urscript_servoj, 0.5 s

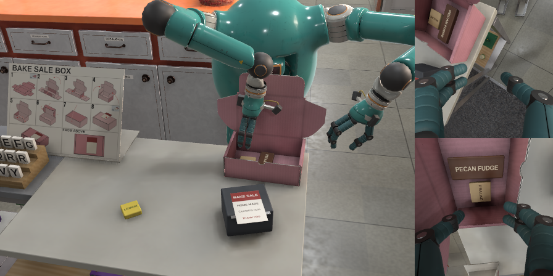R joints 138 54 -108 119 105 -71 101, 416 -110 871, 0 -15 -99, 96 -29 4, 60, tips 0 -39 146, 12 38 146, -12 38 146. L joints 108 72 -78 98 119 -72 -37, 509 152 895, -12 -40 -91, -16 91 -38, 52, tips 0 35 146, 12 -33 147, -12 -34 146. Torso joints 389. Base. Camera 1506 -226 1600, -83 0 -55, 3 100 -5
servoj([2.4039, 0.9494, -1.8842, 2.0715, 1.8341, -1.2474, 1.7704]) # right
rq_move(134) # right
set_thumb([0.000, -0.039, 0.146]) # right
set_index([0.012, 0.038, 0.146]) # right
set_middle([-0.012, 0.038, 0.146]) # right
servoj([1.8820, 1.2622, -1.3591, 1.7018, 2.0739, -1.2651, -0.6494]) # left
rq_move(150) # left
set_thumb([0.000, 0.035, 0.146]) # left
set_index([0.012, -0.033, 0.147]) # left
set_middle([-0.012, -0.034, 0.146]) # left
set_torso([0.389])
set_base([0.000, 0.000, 0.0000])

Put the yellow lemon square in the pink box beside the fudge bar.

servoj([2.3858, 1.0323, -1.8899, 2.0779, 1.8147, -1.2555, 1.6542]) # right
rq_move(108) # right
set_thumb([0.000, -0.045, 0.146]) # right
set_index([0.012, 0.044, 0.146]) # right
set_middle([-0.012, 0.045, 0.146]) # right
set_index([0.012, -0.034, 0.147]) # left
set_base([0.000, 0.000, -0.0001])
